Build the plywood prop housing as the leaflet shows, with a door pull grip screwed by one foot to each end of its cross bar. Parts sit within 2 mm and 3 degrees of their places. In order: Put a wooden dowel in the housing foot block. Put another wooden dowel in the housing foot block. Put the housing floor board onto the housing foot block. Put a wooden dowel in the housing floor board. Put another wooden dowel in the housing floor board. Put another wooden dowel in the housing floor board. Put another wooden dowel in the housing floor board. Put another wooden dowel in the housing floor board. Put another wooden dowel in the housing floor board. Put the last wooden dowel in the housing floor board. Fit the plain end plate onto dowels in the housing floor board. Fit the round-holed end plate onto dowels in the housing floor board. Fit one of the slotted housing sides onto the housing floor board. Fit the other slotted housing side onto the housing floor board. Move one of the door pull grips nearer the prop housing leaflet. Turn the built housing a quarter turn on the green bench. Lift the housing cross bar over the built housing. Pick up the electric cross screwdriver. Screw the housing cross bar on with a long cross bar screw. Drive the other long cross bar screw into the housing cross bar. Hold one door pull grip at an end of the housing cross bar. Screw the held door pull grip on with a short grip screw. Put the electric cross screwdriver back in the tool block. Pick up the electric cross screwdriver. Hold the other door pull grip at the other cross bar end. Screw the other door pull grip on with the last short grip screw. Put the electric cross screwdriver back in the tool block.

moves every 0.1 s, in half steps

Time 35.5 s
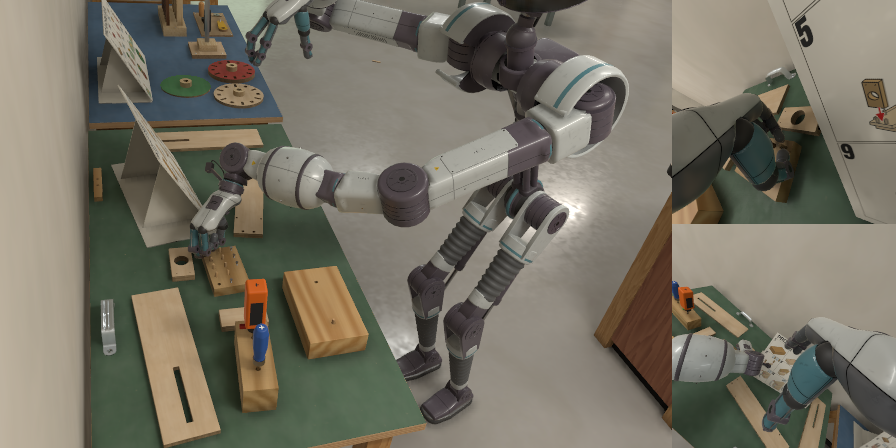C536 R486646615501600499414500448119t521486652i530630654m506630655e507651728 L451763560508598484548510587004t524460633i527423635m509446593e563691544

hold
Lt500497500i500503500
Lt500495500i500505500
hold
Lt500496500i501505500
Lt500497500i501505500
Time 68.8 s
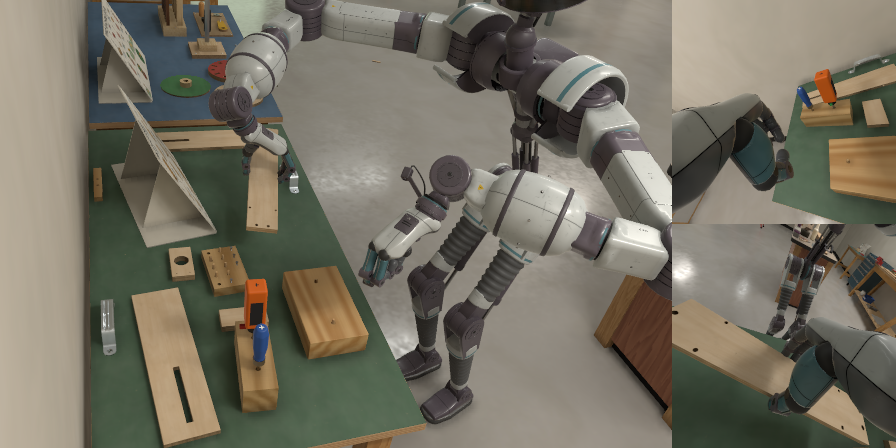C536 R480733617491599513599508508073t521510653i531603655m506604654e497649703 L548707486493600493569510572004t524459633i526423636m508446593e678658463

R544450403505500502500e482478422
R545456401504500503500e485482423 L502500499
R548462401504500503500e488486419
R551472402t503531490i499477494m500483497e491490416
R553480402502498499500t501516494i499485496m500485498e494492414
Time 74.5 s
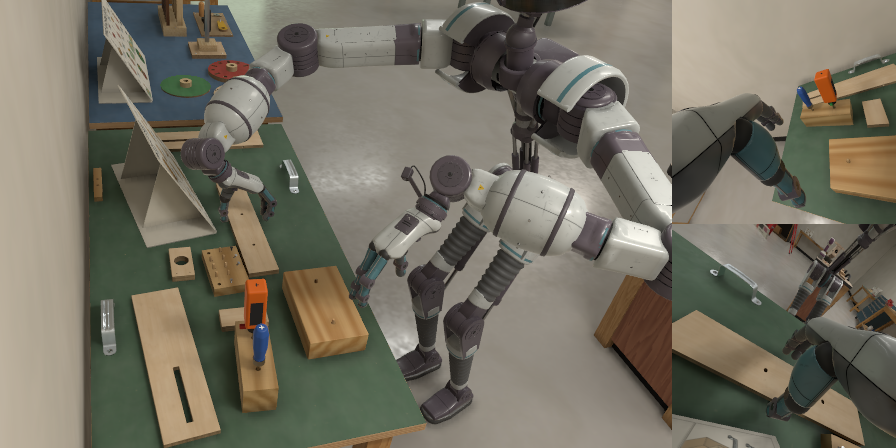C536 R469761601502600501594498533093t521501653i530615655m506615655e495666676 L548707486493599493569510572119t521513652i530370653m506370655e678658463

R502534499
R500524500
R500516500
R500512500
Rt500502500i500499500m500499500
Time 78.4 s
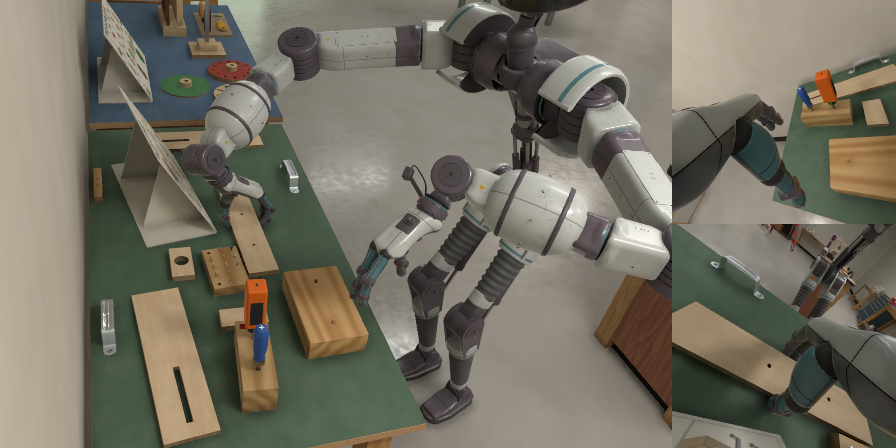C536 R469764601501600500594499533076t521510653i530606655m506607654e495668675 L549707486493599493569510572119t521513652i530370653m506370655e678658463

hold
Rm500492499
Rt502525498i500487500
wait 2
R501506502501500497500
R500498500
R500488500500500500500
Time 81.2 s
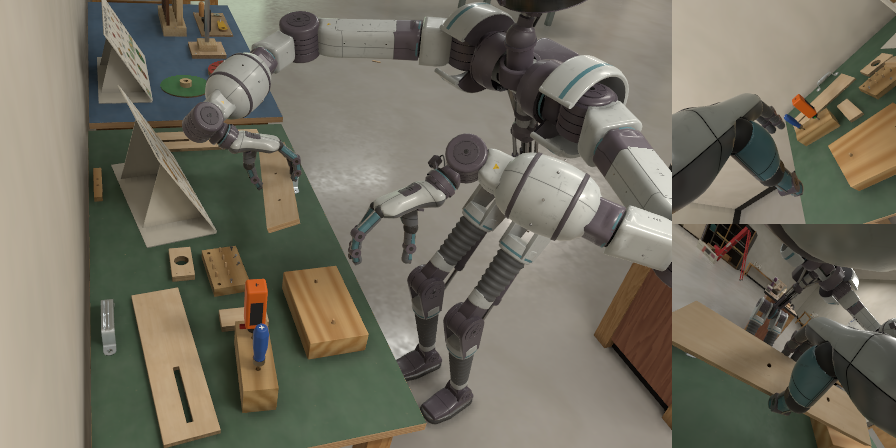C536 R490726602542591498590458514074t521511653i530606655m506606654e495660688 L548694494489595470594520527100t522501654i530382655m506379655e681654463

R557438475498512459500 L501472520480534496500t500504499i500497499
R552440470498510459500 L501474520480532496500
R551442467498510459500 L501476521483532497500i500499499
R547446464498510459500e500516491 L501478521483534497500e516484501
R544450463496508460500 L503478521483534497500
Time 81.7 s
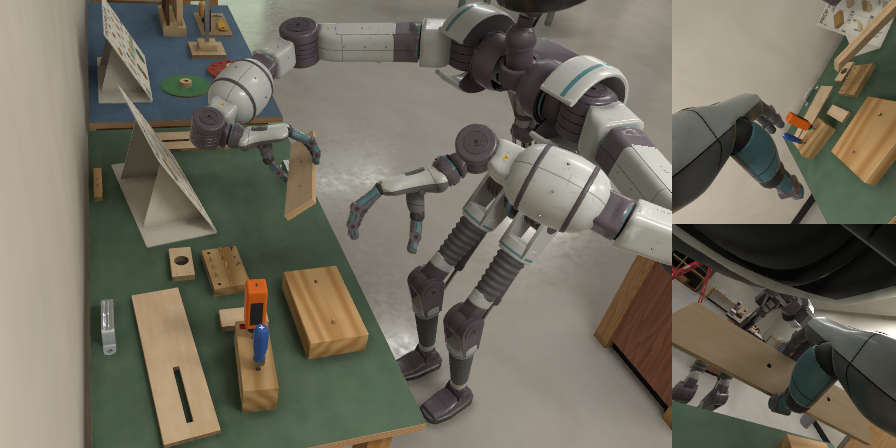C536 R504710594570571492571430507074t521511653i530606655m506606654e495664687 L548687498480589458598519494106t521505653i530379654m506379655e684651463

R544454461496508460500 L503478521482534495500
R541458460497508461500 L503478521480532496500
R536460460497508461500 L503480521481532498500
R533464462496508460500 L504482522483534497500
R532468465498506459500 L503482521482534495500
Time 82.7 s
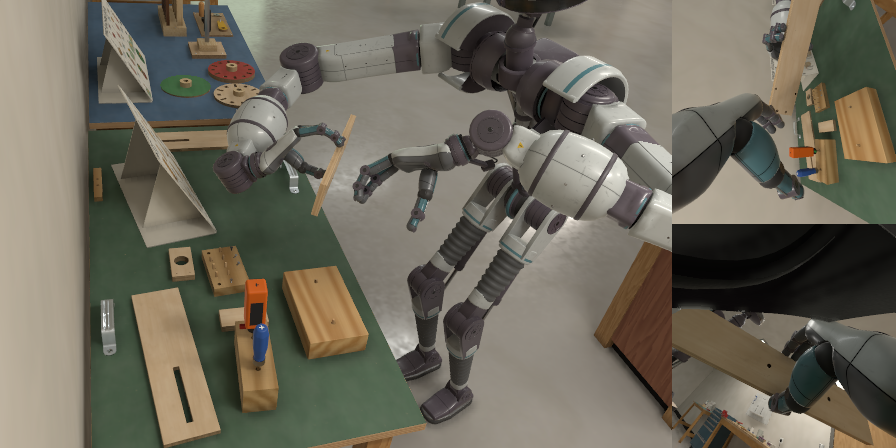C536 R523690575598509481510401505074t521511653i530606655m506606654e498681681 L549677509457574449576500436106t521505653i530379654m506379655e689646464

R528488480499504461500 L504488522482532495500
R525490483498504459500 L501488521482534495500e502484499
R524490484499504461500 L503488521482534495500
R526494485499502461500 L504490522482532495500
R528494489499502461500 L504492522482532495500
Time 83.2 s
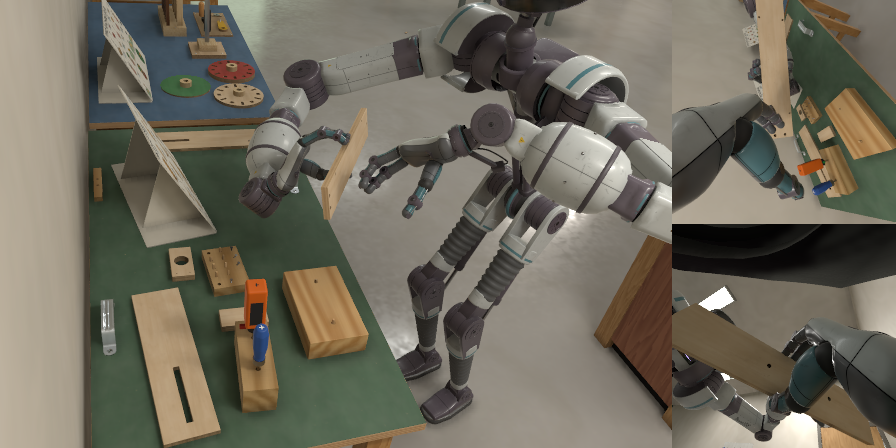C536 R529686571595475479476403505074t521511653i530605655m506606654e503693680 L549674515444567451554485417106t521505653i530379654m506379655e689644464

R527496491501502460500 L503492521480534496500
R525496492501502460500 L503492521480534496500
R526498494501500460500e521542503 L503492521482532495500
R525498497502498462500 L501492521482532495500
R522496496502498468500 L501494521482532495500
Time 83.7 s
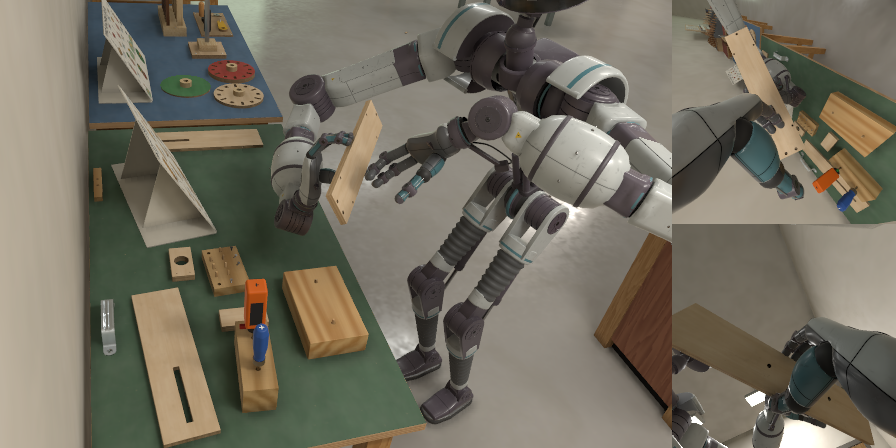C536 R534684570582447478447416504074t521511653i530605655m506606654e509704681 L549671520434562458529470409106t521505653i530379654m506379655e686642464

R519498498502500472500 L501496521480532496500
R513498498502500481500 L501496521480534496500
R509500500501500488500 L502496523482534495500
L502496523482532495500e479490497
R504500498 L501498521480532496500e477486498
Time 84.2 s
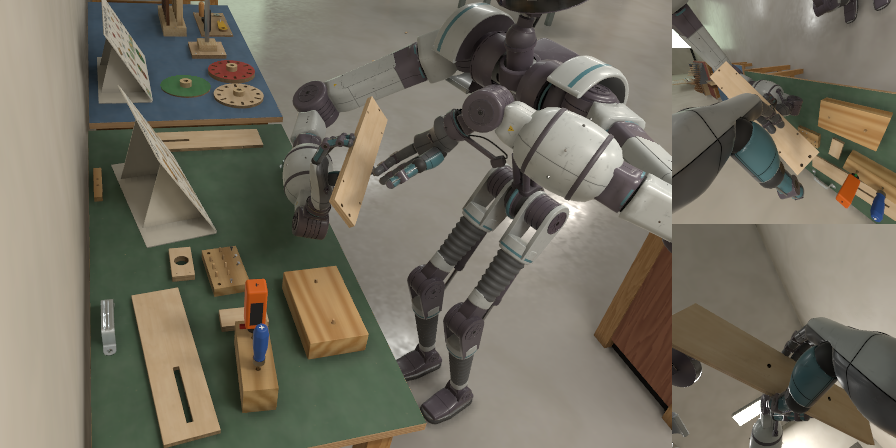C536 R537684569573435478434425503074t521511653i530605655m506606654e512710682 L549670526425558469501454411106t521505653i530379654m506379655e681641463

R502498499500500500500 L500498522480532496500
L500500522482532495500
L500500522482532495500
L500498522480534496500
R500498500 L501500524480534496500
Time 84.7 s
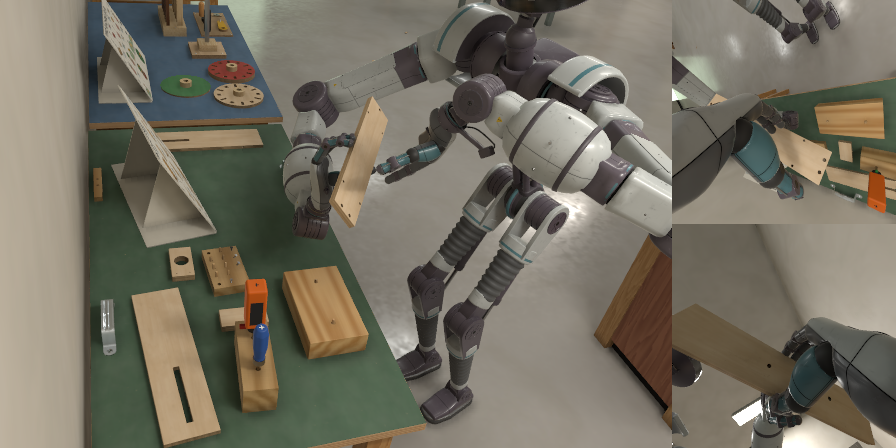C536 R537684569573435478434425503074t521511653i530605655m506606654e512710682 L549670533419556485471439426106t521505653i530379654m506379655e674639462

L499500525480532496500
L499502525480532496500
L499502525480532496500e461486501
L499504525482532495500e461482503
L498502528480532496500
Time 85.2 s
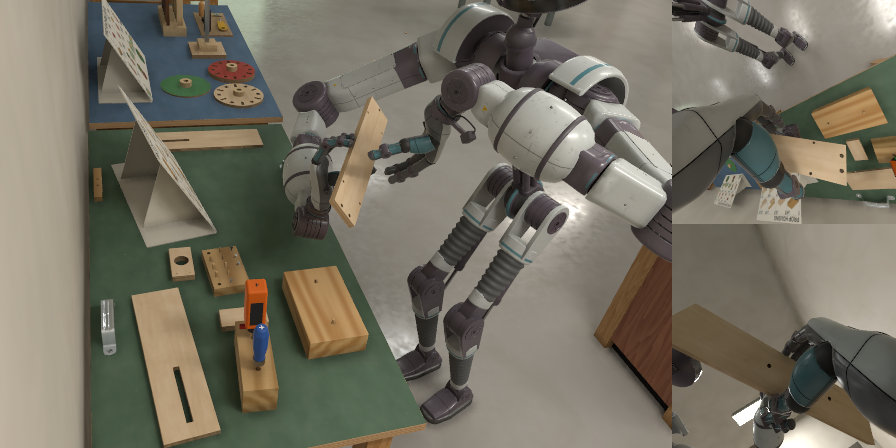C536 R537684569573435478434425503074t521511653i530605655m506606654e512710682 L549670540418558500451429449106t521505653i530379654m506379655e664637462

L498502528480532496500
L499506529480532496500
Rt502524498i499487499 L498504528480532496500
L498504528480532496500
L497504530482534495500
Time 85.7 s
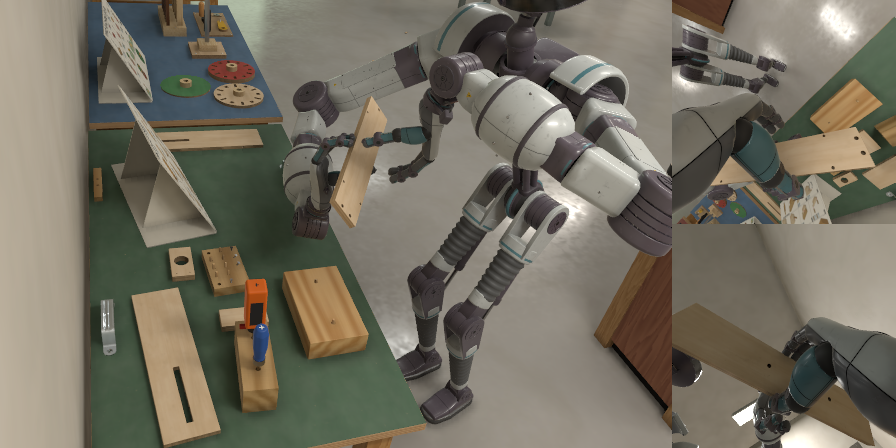C536 R537684569573435478434425503074t521511653i529605655m506606654e512709682 L549672548422561513438425479106t521505653i530379654m506379655e653634463

L497504530482532495500
L497504526485526496500e458482509
L497504521488522497500
L501502515490514498500
L500500509493508499500
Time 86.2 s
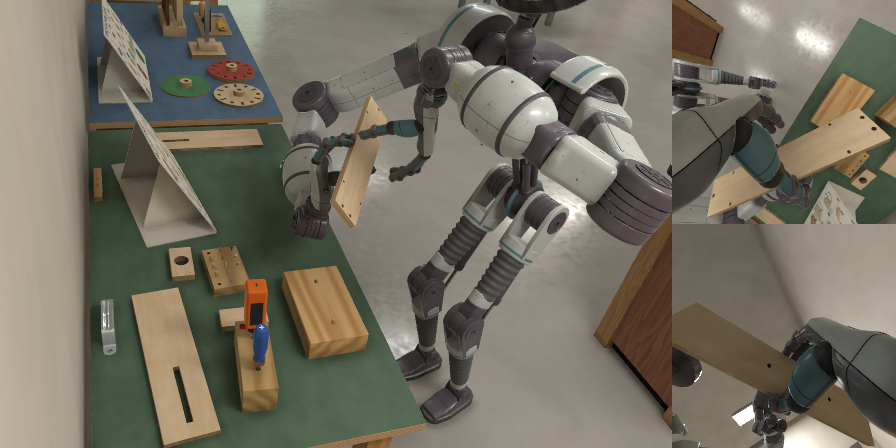C536 R537684569573435478434425503074t521511653i529605655m506606654e512710682 L548673554427565521434425501106t521505653i530379654m506379655e643631465

L502500504497504499500
L501500502
hold
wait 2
L491514509501502502500t500497500i500504500m500503500
L481526516501506502500t500495500i500506500m500505500
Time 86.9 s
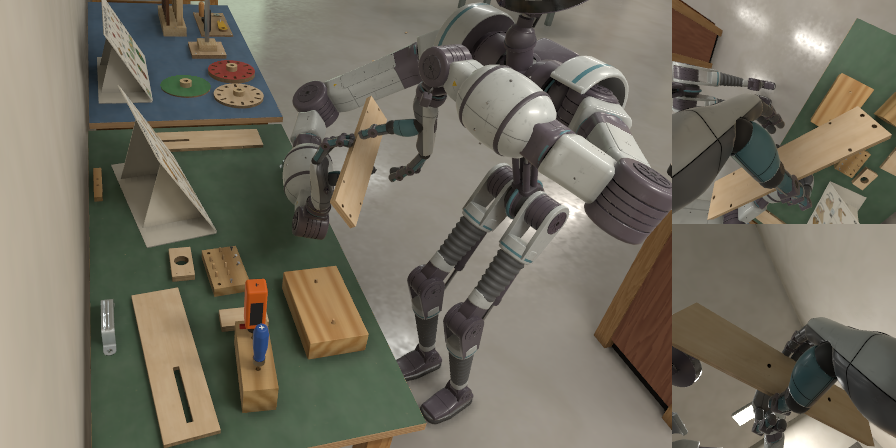C536 R537684569573436478434425503074t521511653i529605655m506606654e512710682 L548673555427565522434425502105t521505653i530380654m506380655e641631466

L476532518501506502500
L472528516t500499500i500501500m500500499
L473526513t500493501i500505501m500502500
L476522509t500499500i500500501m500501500
L483516506t500497500i500503500
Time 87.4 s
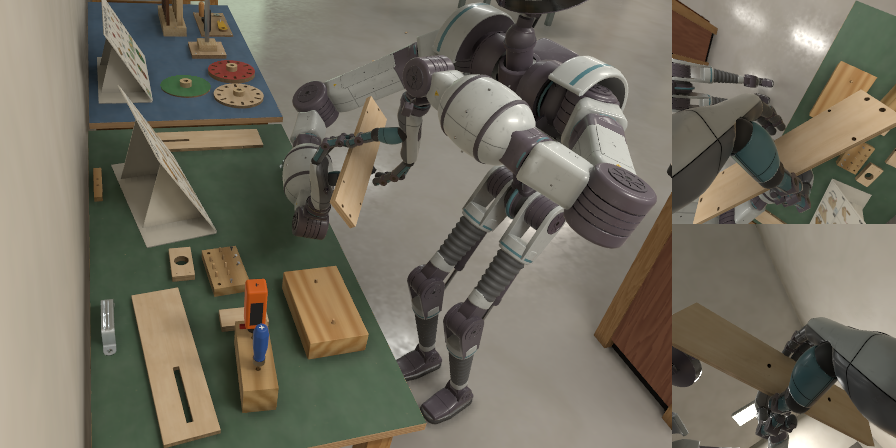C536 R537684569573435478434425503074t521511653i529605655m506606654e512710682 L541681559428565524434425504091t522498654i530387655m506384654e634635467

L488510503t500493500i500505500m500503500
L495506503t500486501i500510500m500505500
L498504501t500503500i500497500m500499500
Lt500507499m500498500
Lt500507499i500497499m500502500
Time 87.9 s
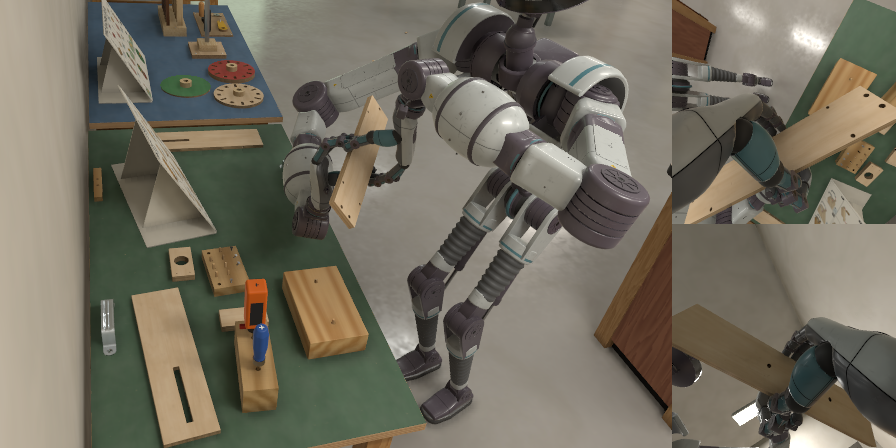C536 R537684569573435478434425503074t521511653i529605655m506606654e512710682 L539683559427564524434425504085t522493654i530390655m506387655e632636468

L500500500t500504499i500498499m500505500
Li500498500
Lt500501500m500505500
Lm500505500
Rt500524497m501493500 Lm500505500
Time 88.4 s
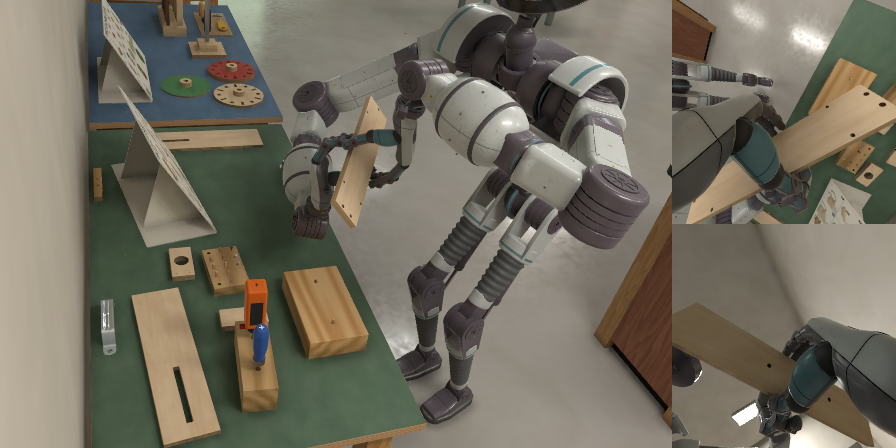C536 R537684569573435478434425503074t521511653i529605655m506606654e512710682 L539683559427564524434425504090t521499653i530385655m506393655e632636468

Li500499500m500505500
Lt500496500i500502500m500501500
Lt500485501i500508501m500504500
Lt501475500i500515501m500507499
Lt501475500i500515501m500508499
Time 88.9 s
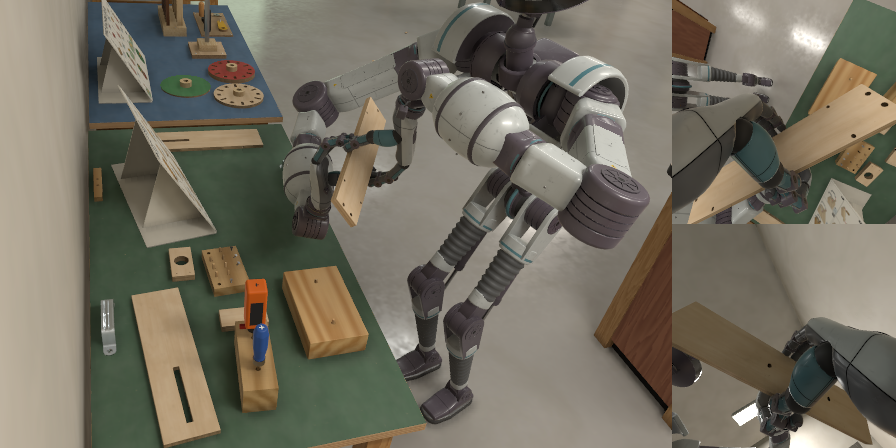C536 R537684569573436478434425503074t520511653i529606655m506606655e512710682 L539683559427564524434425504077t522491654i530392656m506395655e632636468

Lt501477498i500514499m500512498
Lt501477498m500514498
hold
hold
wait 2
R500500500t501518499i500490500m500494500
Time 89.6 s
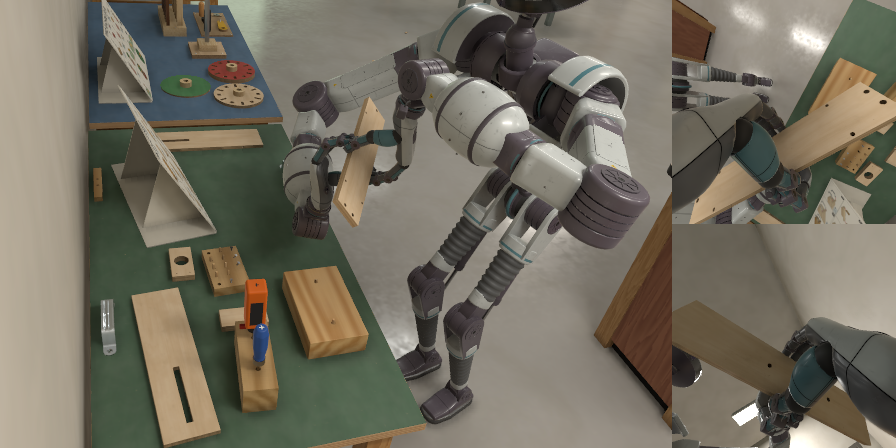C536 R537684569573435478434425502074t520511653i529606655m506606655e512710682 L539683559427564524435425504074t522490654i530396655m506396655e632636468

Rt500506500i500497500m500498500 L500500500500500500500
Rt500499500i500501500m500501500
hold
Ri500501500m500501500
Rt500499500i500501500m500501500
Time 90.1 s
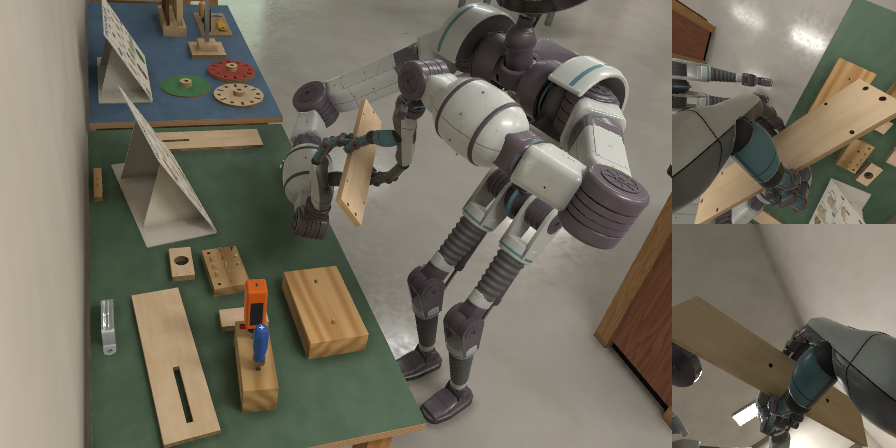C536 R537684569573435478434425503078t520508653i529607655m506607655e512710682 L539683559427564524435425504074t522490654i530395655m506395655e632636468

Rt500498500i500503500m500503500 Lt499477498
Rt500493500i500507500m500507500
Rt501489500i500509500m500509500
Rt501492500
Rt501497500i500503500m500503499
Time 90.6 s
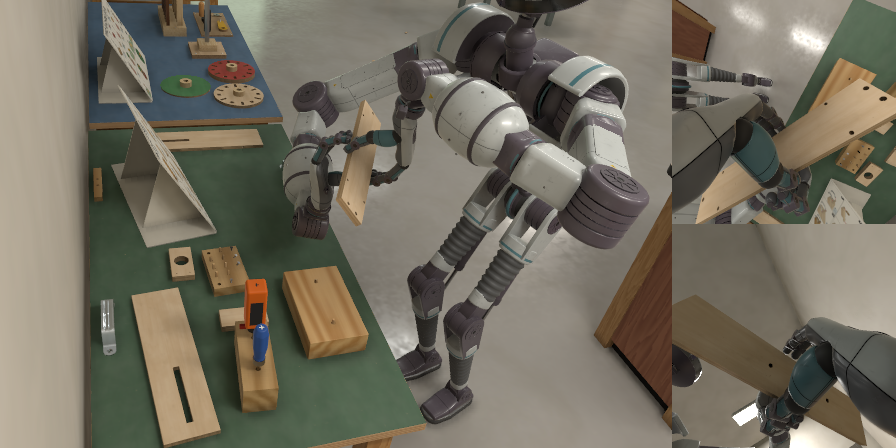C536 R537684569573435478434425503097t521498653i529616655m506617655e512710682 L539683559427564524434425504074t521490654i530395655m506395655e632636468

hold
R498502501
R483516506
R468530511
R455536517503500507500
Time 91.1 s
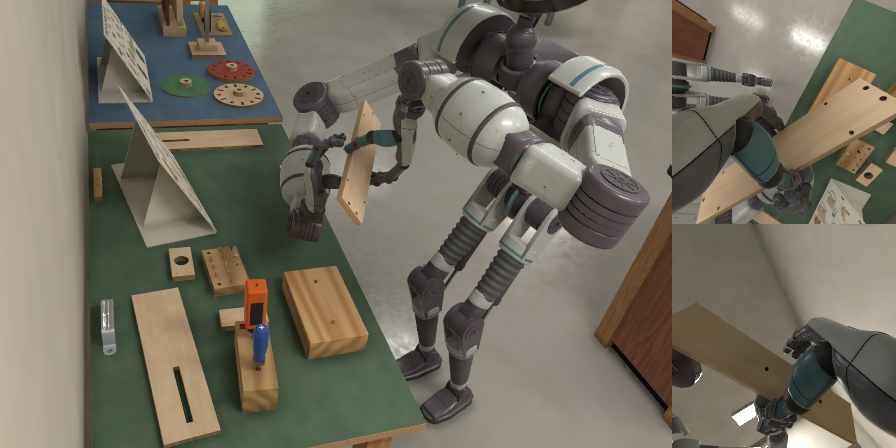C536 R533687570573435478434425503097t521499653i529617655m506617654e512710682 L539683559427564524435425504074t521490654i530395655m506395655e632636468

R452532521504500518500e486476509 L500500500
R458516524507500528500e478458519 L497508493499498494500
R474502528509500533500e474448530 L494522483500494487500
R483488535511502537500 L489536472500488478500e481502507
R487482542511502537500 L485548465500486471500e473504509
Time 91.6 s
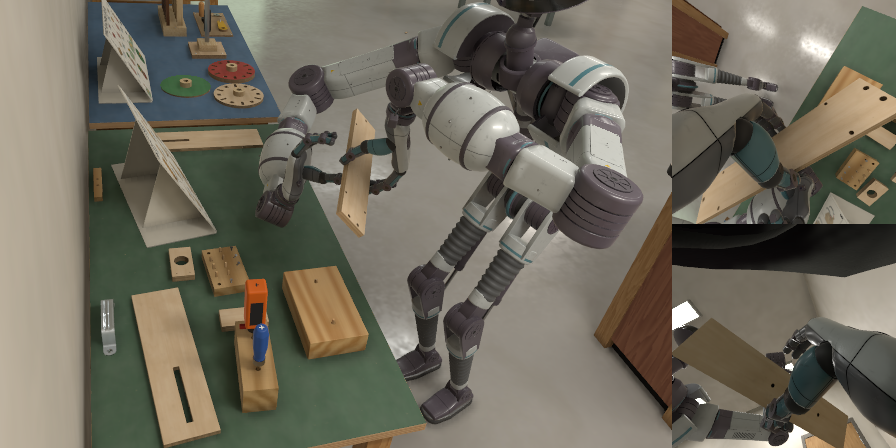C536 R525691577587459473457410497097t521499653i529617655m506617654e507700689 L538689555434572520426433501074t521490654i530395655m506395655e630637468

R489480547511502537500 L479558457498486468500e466508512
R494486552511500537500 L478568450497484466500
R493484554509500538500 L477568442498484468500
R495492560509500538500 L477576438498484468500
R497498563509500538500 L476576436498484468500
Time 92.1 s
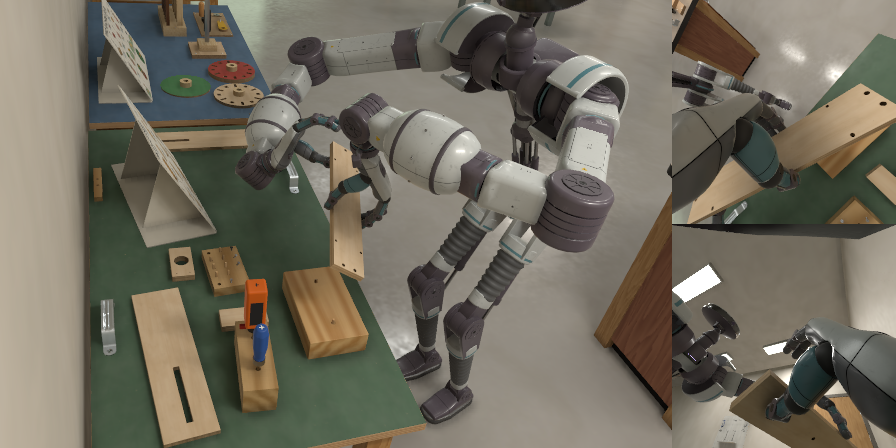C536 R524689591595492470488401488097t521499653i529617655m506617654e504685704 L533708540456589511410457491074t521490654i530395655m506395655e621642471

R496504566509500538500 L474574437496484469500e459524517
R495512569509500538500 L473574435496484469500e457520521
R493516572511500537500t500501500 L472570438496484469500
R491520573511500537500 L474566441496484469500
R490528576509500538500 L478566449496484469500
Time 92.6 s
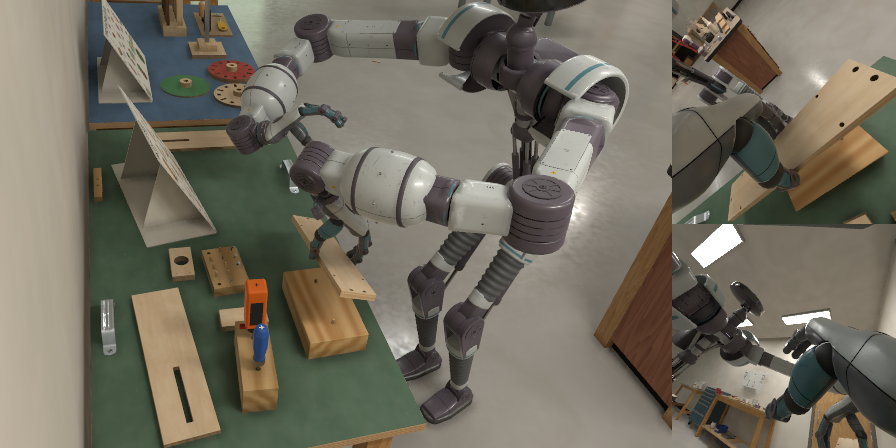C536 R522695609592526470520404480096t521500653i529617655m506617654e506672721 L527727524483598505404485478072t521489654i530394655m505399654e610650477

R488530577509500538500 L482564462496484469500e445532533
R485530580509500538500e521458558 L486562476495486471500t501475497i499517499m501512498e446530535
R483530581508498536500e522458556 L492560488496492482500e464530526
R483526581509498538500 L496552495497496495500e483526515
R484526578511498537500 L500538500
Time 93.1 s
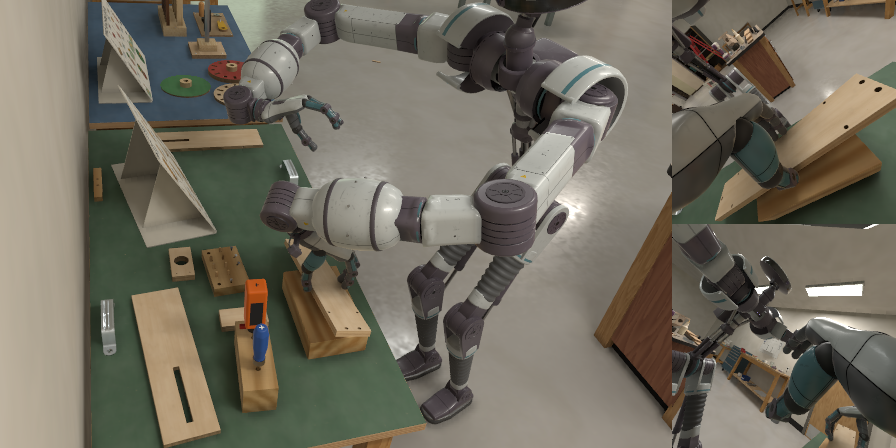C536 R517704630578556472550418473096t521500653i529617655m506617654e512662736 L525743519500600503405501470049t521476653i529405655m506406653e599658484

R484524578511500537500 L503524501t502473496i500515498m500514497
R484524577509500538500 L500512500t502482496i500513497m500513499
R482520573508498536500 L500506500498500501500t499510502i500498500m499500502
R489512545507498523500 Lt499511503i500499501
L500502500t499510504i500498502m499497502
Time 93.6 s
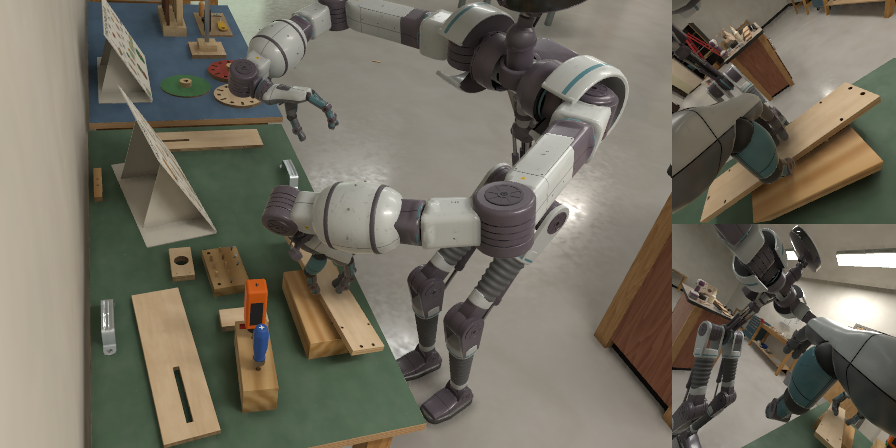C536 R513710646560577477570436468096t521500653i529617655m506617654e521656749 L525745520500600502405500470037t521470652i529412654m506413654e599660484

R500500500 Lt500500501i500502501m500504500
Lt500496500i500503500m500505500
Lt500494500i500504500m500505500
Li500504500m500504500
Li500504500m500505500
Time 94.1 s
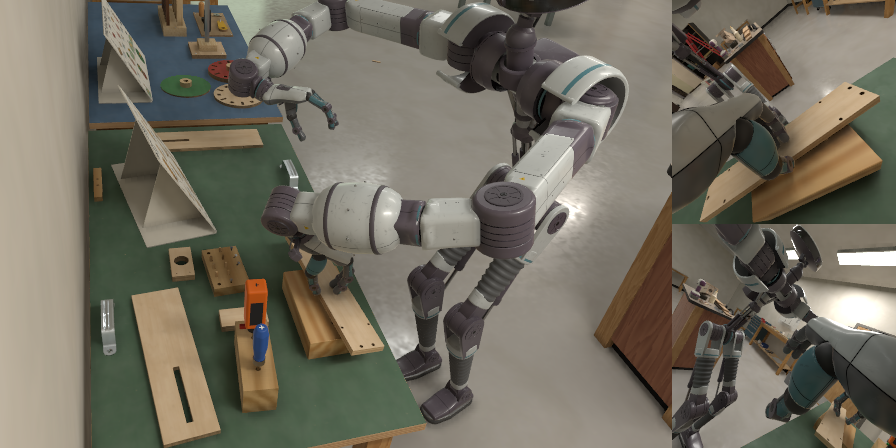C536 R513710646560577477570436468096t521500653i529617655m506617654e521656749 L525745519500600502405500470025t522464653i529418654m506419654e599660484

Lt500496500i500504500m500505500
Lt500496500i500504500m500505500
Lt500496500i500504500m500505500
Lt500496500i500504500m500505500
Lt499496500i500504500m500505500
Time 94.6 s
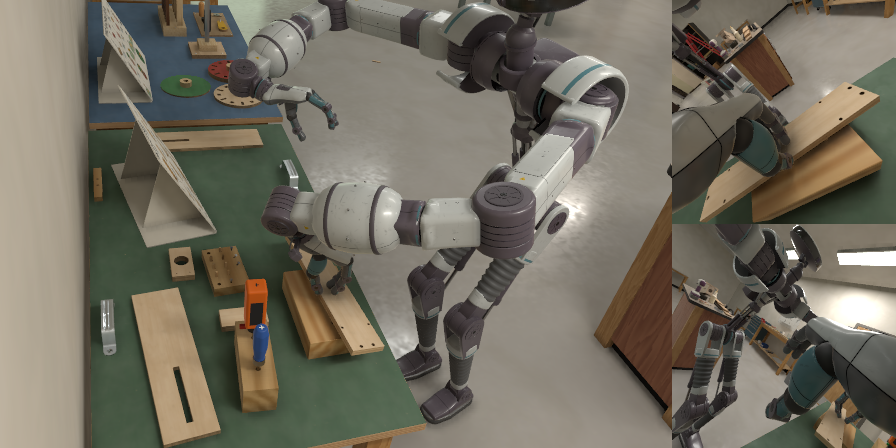C536 R513710646560577477570436468096t521500653i529617655m506617654e521656749 L525745519500600502405500470013t522459653i529423654m506427654e599660484

Lt499496500i500504500m500505500
Lt500496500i500505500m500505500
Lt500495500i500505500m500505500
Lt500495500i500505500m500505500
Lt500497500i500503500m500501500
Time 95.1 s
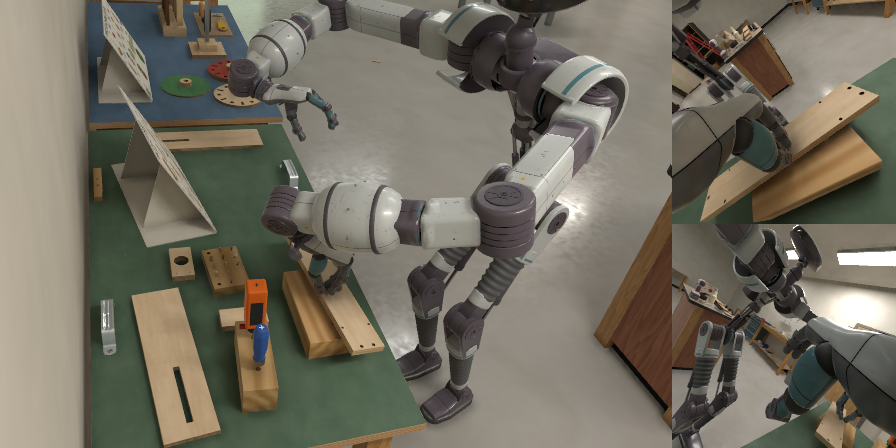C536 R513710646560577477570436468096t521500653i529617655m506617654e521656749 L525745519500600502405500470001t521454654i529430655m506435655e599660484

L501498502t500505500i500496500m500492500
L503490505498498501500t500510499i500492500m500488500
L506488508497496504500t500515499i500488500m500486500
L508490512498496505500t500513499i500488500m500487500
L510498515498496505500t500511500i500488500m500488500
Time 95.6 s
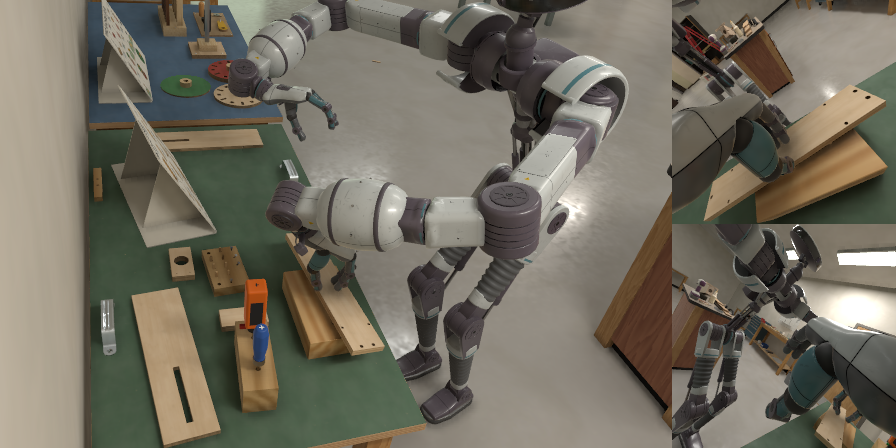C536 R513710646560577477570436468096t521500653i529617655m506617654e521656749 L527743521497600500405497468030t521468653i529418654m506418654e601659483

L506498517498494505500t500509500i500489500m500488500
L508500516496494506500t500510501i500489500m500489500
L507500514496494506500t500511500i500489500m500489500
L509500514496494506500t500512500i500489500m500489500
L508498516498494505500t500512500i500489500m500489500
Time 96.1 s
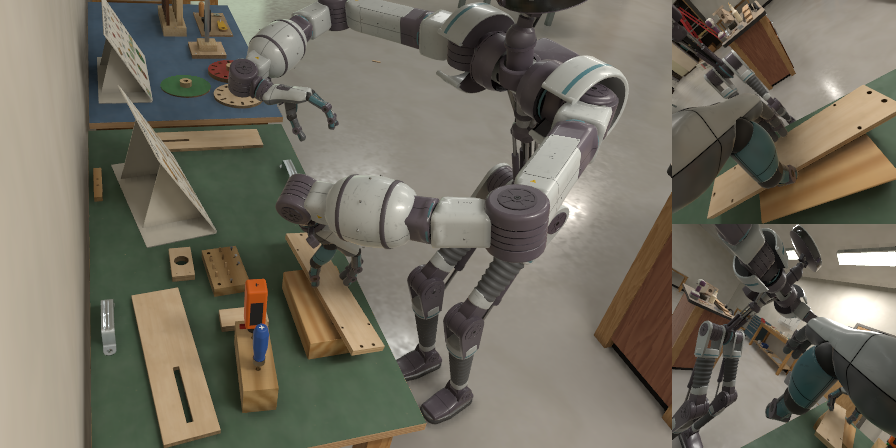C536 R513710646560577477570436468096t521500653i529617655m506617654e521656749 L528743525492600497407492463059t521481653i529402655m506402655e604659481

L507498514498496505500t500512500i500488500m500489500
L505500511497496504500t500512500i500488500m500489500
L503500507t500511500i500489500m500488500
L503502505
Li500496500
